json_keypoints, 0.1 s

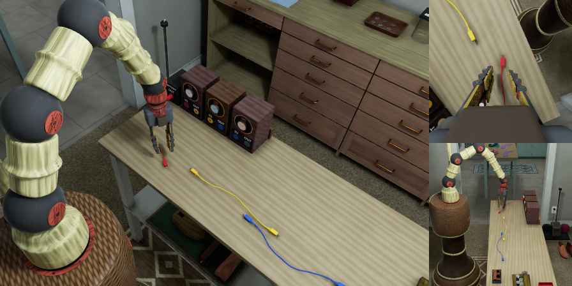R 456 248 70, -3 -17 -99, -99 17 0, 37. Base. Camera 88 -568 1127, 39 52 -76, 83 -55 4
{"arm": {"points": [459.8, 267.9, 188.6, 484.2, 243.2, 70.3, 428.4, 252.9, 70.3]}, "base": [0.0, 0.0, 0.000]}

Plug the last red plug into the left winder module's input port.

{"arm": {"points": [455.3, 256.4, 186.7, 477.7, 228.4, 68.8, 423.0, 243.4, 68.5]}}
